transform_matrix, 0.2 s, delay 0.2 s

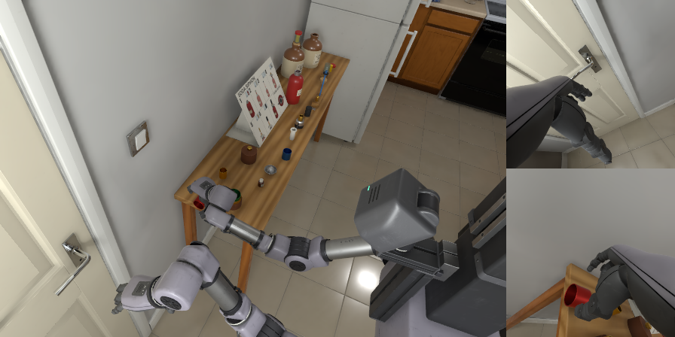R 720 -325 877, 16 -28 -94, 88 -39 27, 45, tips 15 5 124, 24 87 126, 5 44 74, -11 40 66, -27 38 60. L 628 148 1062, 0 0 -100, -100 0 0, 96, tips 15 12 123, 26 -105 124, 5 -106 125, -16 -106 122, -40 -102 103. Base. Camera 352 398 1892, 16 -68 -72, -94 -32 9
right matrix: 0.447 0.880 0.164 0.720 0.875 -0.391 -0.284 -0.325 -0.186 0.270 -0.945 0.877; gripper: 0.045; thumb: 0.015 0.005 0.124; index: 0.024 0.087 0.126; middle: 0.005 0.044 0.074; ring: -0.011 0.040 0.066; little: -0.027 0.038 0.060
left matrix: 0.000 -1.000 0.000 0.628 -1.000 0.000 0.000 0.148 0.000 0.000 -1.000 1.062; gripper: 0.096; thumb: 0.015 0.012 0.123; index: 0.026 -0.105 0.124; middle: 0.005 -0.106 0.125; ring: -0.016 -0.106 0.122; little: -0.040 -0.102 0.103
base: 0.000 0.000 0.000

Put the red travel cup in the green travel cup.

right matrix: 0.327 0.940 0.093 0.732 0.831 -0.239 -0.502 -0.333 -0.450 0.242 -0.860 0.870; gripper: 0.044; thumb: 0.015 0.006 0.124; middle: 0.005 0.043 0.074; ring: -0.012 0.040 0.066; little: -0.027 0.038 0.059
left matrix: 0.000 -1.000 0.000 0.628 -1.000 0.000 0.000 0.148 0.000 0.000 -1.000 1.061
